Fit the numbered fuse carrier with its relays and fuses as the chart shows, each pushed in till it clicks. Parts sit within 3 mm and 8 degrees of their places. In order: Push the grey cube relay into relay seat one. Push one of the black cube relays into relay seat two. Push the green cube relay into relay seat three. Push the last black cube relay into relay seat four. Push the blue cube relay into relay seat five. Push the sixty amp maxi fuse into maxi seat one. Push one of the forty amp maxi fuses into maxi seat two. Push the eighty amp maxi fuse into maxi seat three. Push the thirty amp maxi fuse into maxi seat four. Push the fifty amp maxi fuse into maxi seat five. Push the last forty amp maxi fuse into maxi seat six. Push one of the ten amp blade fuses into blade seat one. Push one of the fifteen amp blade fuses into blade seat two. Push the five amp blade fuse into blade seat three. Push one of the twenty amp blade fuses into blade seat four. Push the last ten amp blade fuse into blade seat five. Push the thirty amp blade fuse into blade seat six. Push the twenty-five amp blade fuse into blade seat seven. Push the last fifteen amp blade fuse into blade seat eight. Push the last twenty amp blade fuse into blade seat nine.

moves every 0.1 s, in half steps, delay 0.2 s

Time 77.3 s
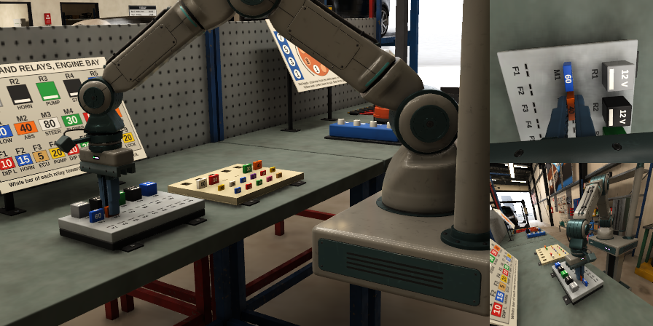C512 R428585538500600500420500560008e503482531

hold
R500498500502500499516
hold
hold
hold
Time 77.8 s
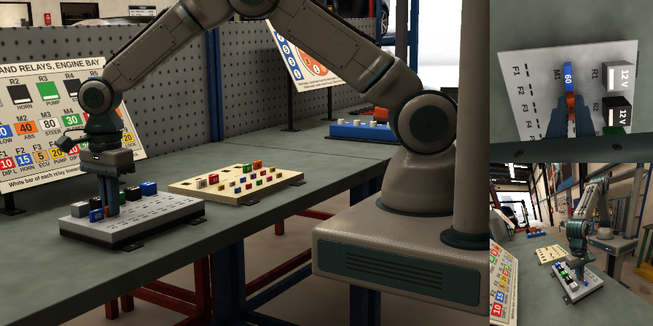C512 R428585538500600500420500560019e503482531

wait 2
R500484500
R502470503
R510462517
R523468538
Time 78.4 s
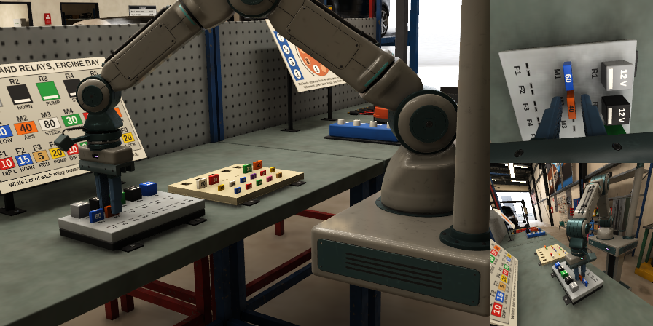C512 R428583538501600500420500560024e503481531

R539476566
R552484589
R560490600
R560494603
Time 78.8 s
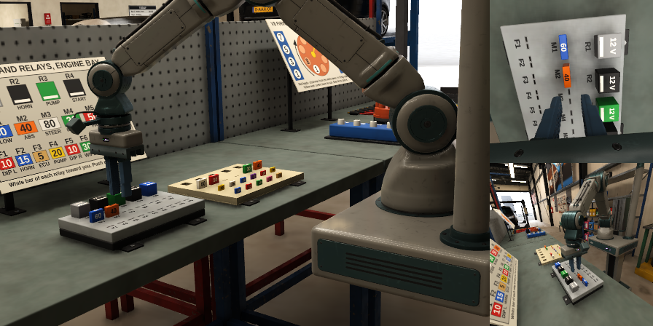C512 R433577547501600500420500560024e508476534

R560498600
R560500600
R561500601
R560500603
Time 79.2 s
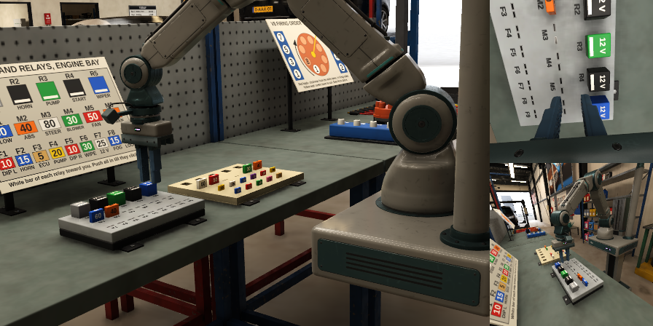C512 R445577568500600500420500560024e515472544

R560502603e526494541
R557502599498500501500e523498540
R555508589
R549516578500500500500
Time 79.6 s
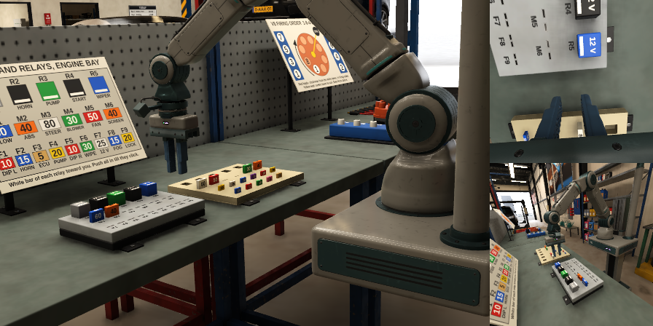C512 R457577588500600500420500560024e521470553

R536524558
R523526540
R511526522
R506522511
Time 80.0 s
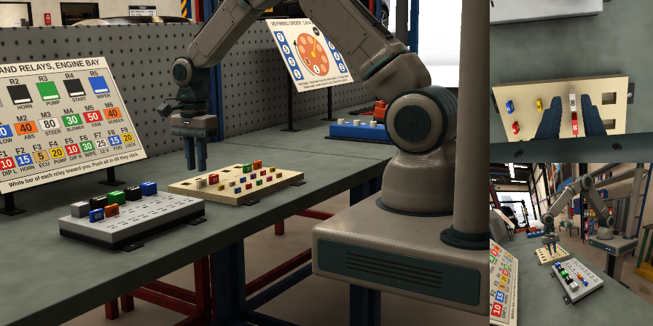C512 R465580603500600500420500560024e524471560

hold
hold
R500500500
hold
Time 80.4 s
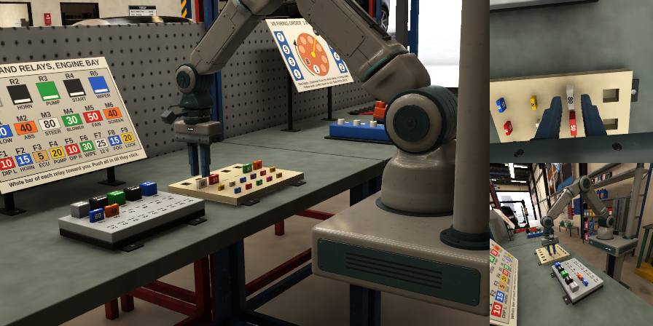C512 R466584605500600500420500560024e523473563

hold
R500514500
R502528499
R502532499
R500524500
R500512500
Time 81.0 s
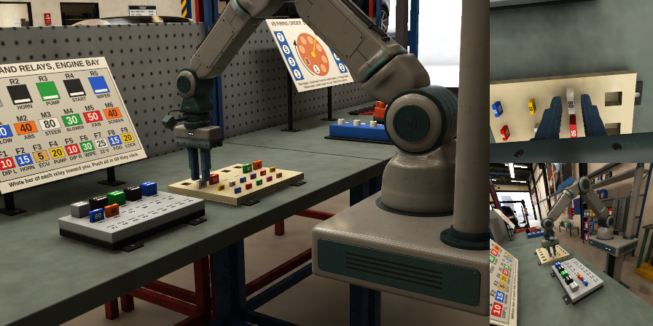C512 R466587605500600500420500560024e522474563

R500506500
hold
R500500500500500500485
hold
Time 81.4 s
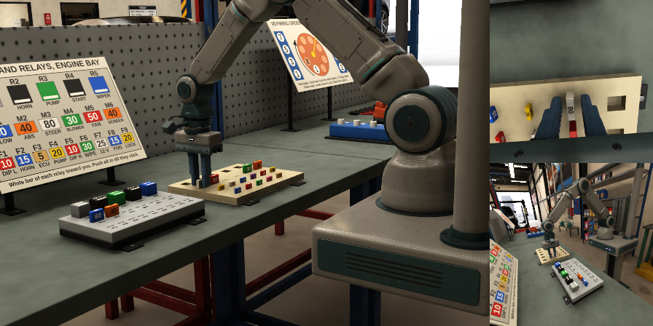C512 R466590605500600500420500560024e521475564

hold
R500500500500500500497
hold
hold
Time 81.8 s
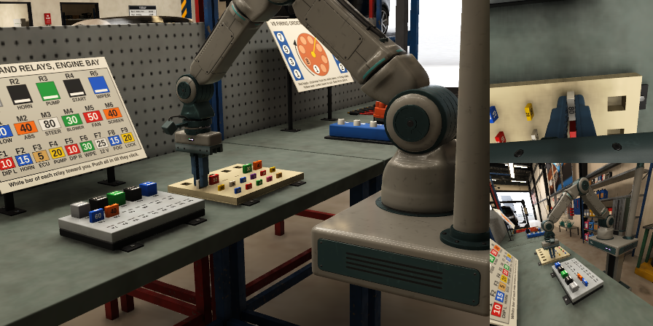C512 R466590605500600500420500560008e521475564

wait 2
R501474502
R500448500
R495428494
R490428480
R476440458
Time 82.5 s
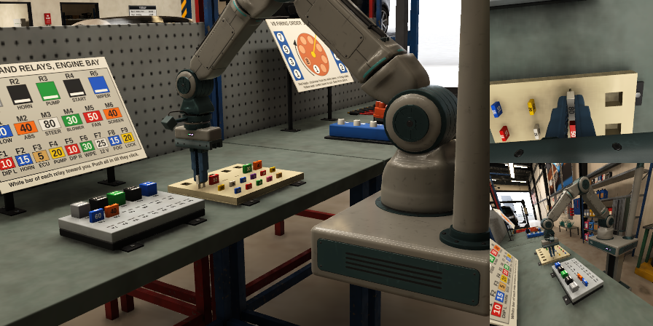C512 R466585605500600500420500560008e523473563

R463458435
R452476416
R446488408
R446494405
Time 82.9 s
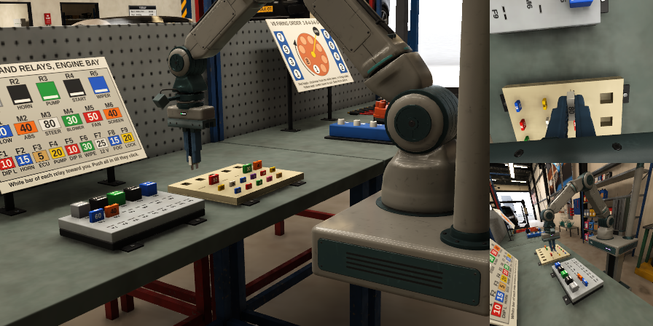C512 R462573597500600500420500560008e525468557

R445498404
R445500404
R445502404e469510456
R446504405e468512454
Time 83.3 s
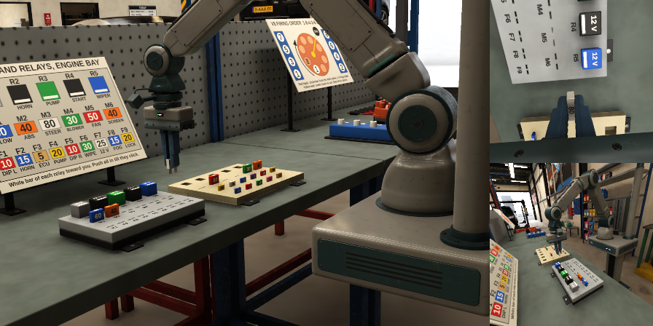C512 R452571578500600500420500560008e521468549

R446506405
R451512415
R457520427
R469530446
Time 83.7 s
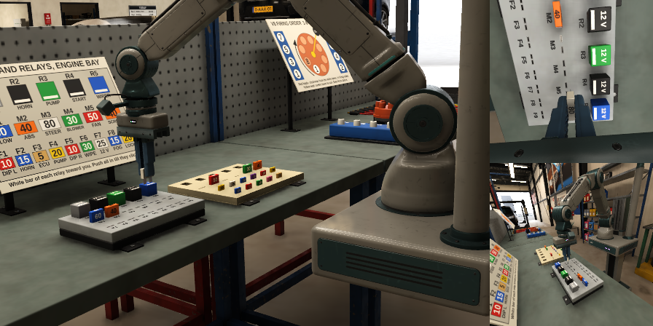C512 R441572559500600500420500560008e515470540

R478534461
R487534480
R494528492
R499516498
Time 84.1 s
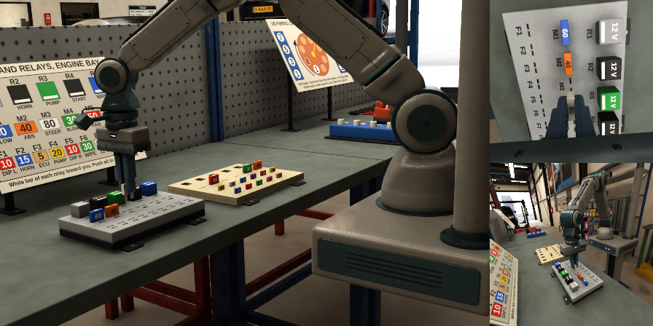C512 R434577547501600500420501560008e510475536

hold
hold
R500502500
R500504500
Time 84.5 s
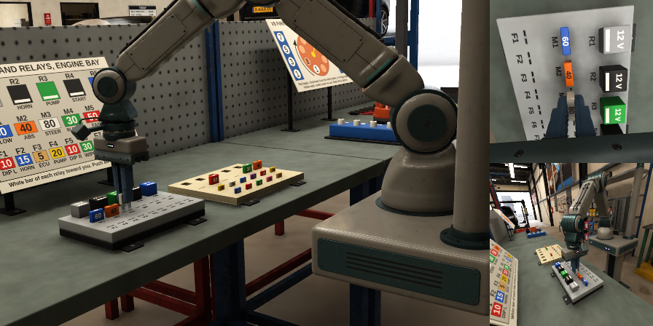C512 R433581546500600500420500560008e508477535

R501508502
R501514502
R501520502
R500524500
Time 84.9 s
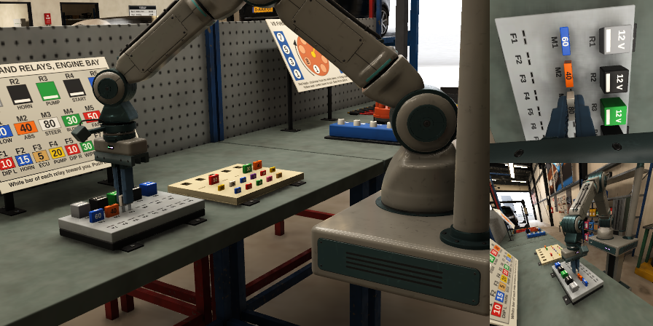C512 R433582546500600500420500560008e508477535

R500526500
R500524500
R500522500
hold
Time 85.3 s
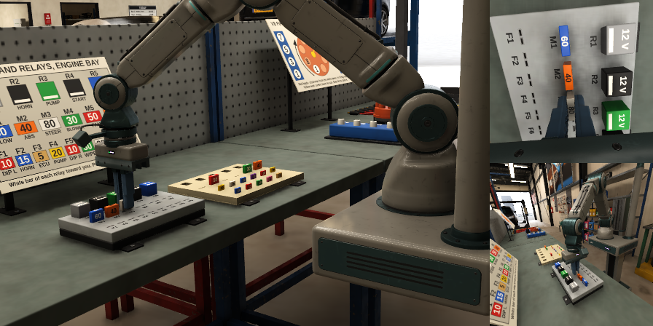C512 R434585546500600500420500560008e506478536

R500506500
R500500500
R500498500
hold
hold
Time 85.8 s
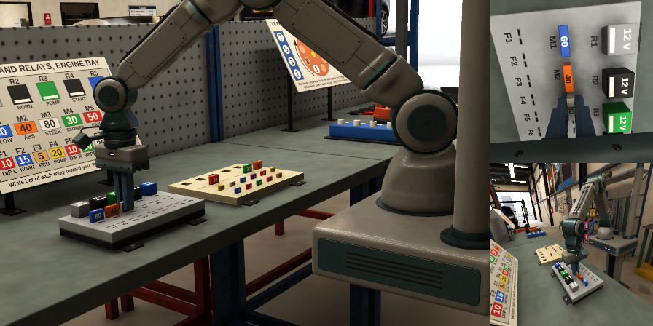C512 R434585546500600500420500560008e506478536

hold
R500498500500500500516
hold
hold
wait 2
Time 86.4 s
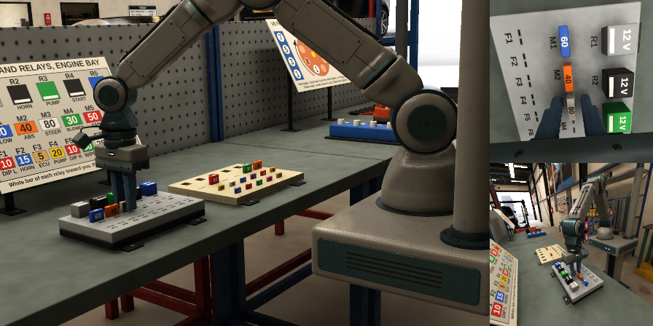C512 R433585546500600500420500560024e506478536

hold
R500484500
R502470503
R512462519
R526468538
R541476564
R555482583
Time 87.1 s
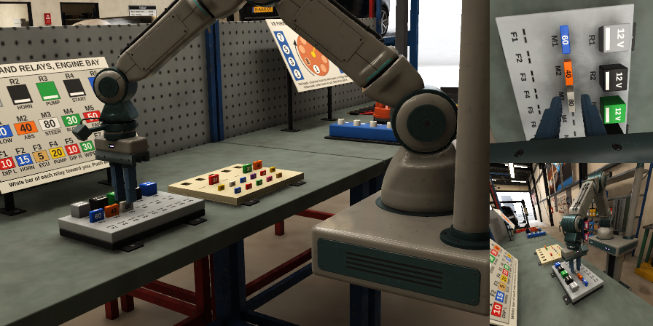C512 R434580547500600500420500560024e509476536

R562490596
R565494599
R565498599e532486536
R565500599
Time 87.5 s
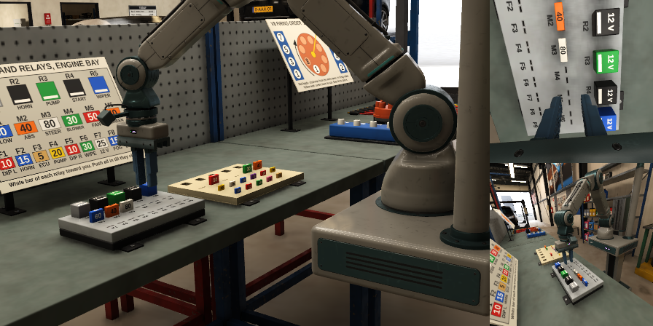C512 R444577562500600500420500560024e516471543

R565500599
R565500599
R565500599
R563500597
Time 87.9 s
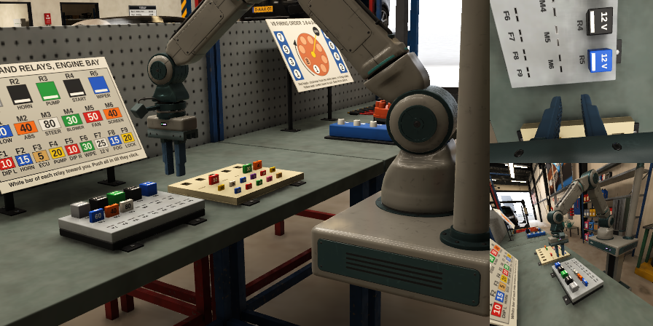C512 R456576582500600500420500560024e522468551

R563498600
R563500600
R563500600
R563500597
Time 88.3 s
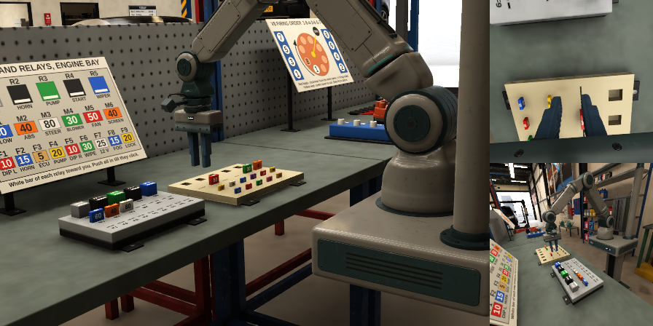C512 R469576602500600500420500560024e528468560

R565502599
R563504597
R557510589e515520544
R549516575e510522540
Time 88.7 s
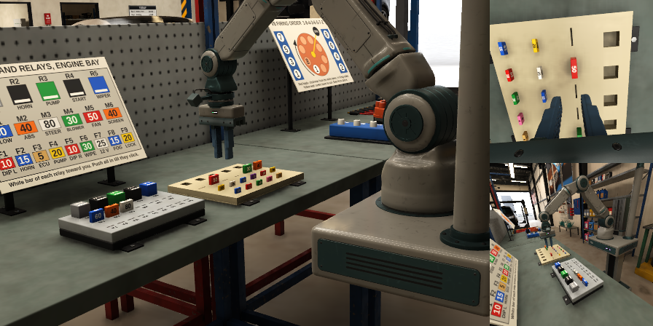C512 R481576622500600500420500560024e533470570

R537522555e505522534
R526526538e503520528
R514526522
R506522511
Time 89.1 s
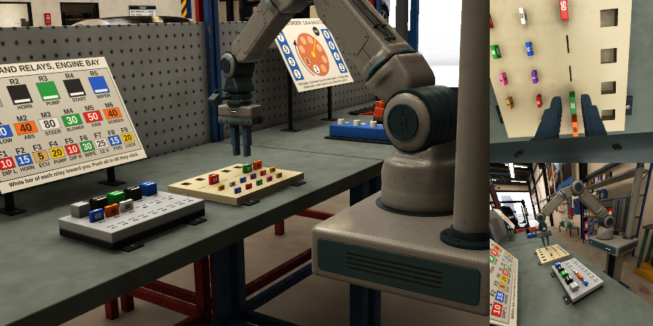C512 R491579638500600500420500560024e536474578

R501512504
hold
hold
R502514499
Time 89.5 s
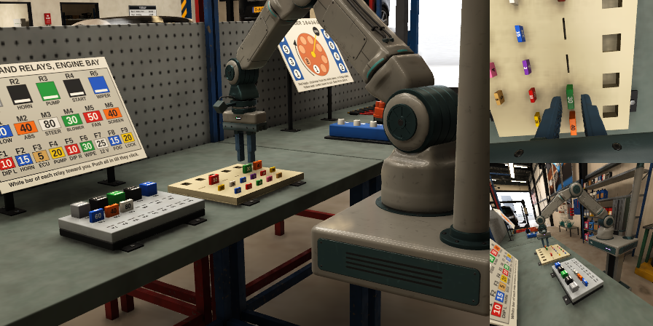C512 R493584641500600500420500560024e535477581

R502528499
R502532499
R500524500
R502514499
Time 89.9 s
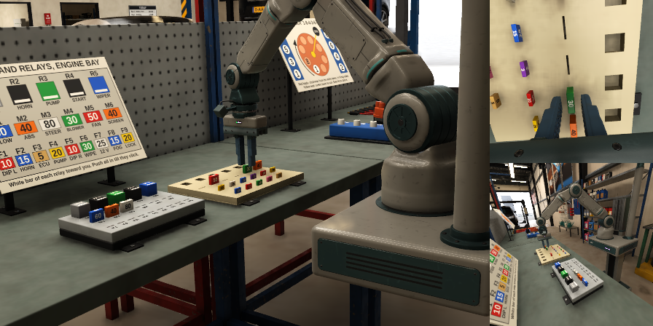C512 R493587641500600500420500560024e535478582

hold
R500502500
hold
R499500498500500500485
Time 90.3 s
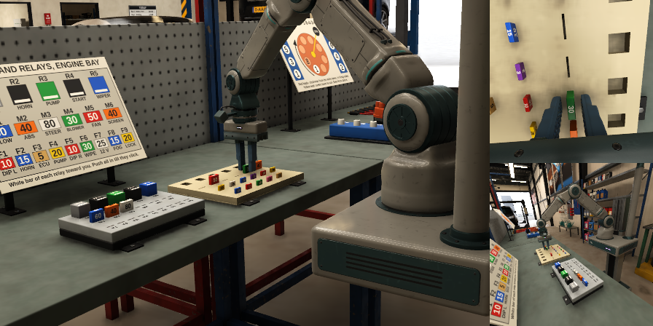C512 R494590641500600500420500560024e534479583

hold
hold
R500500500500500500497
hold
